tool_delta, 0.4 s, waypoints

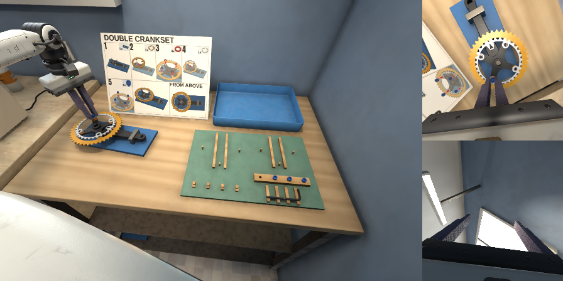R 134 -524 206, -41 -32 85, 15 90 41, 128. L -439 428 518, -1 100 0, -50 0 -86, 12. Base. Head 22 48. Camera 1359, 0 74 67, 100 0 0

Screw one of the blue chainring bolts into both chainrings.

R501500500 L502499500500501584510 B500500500
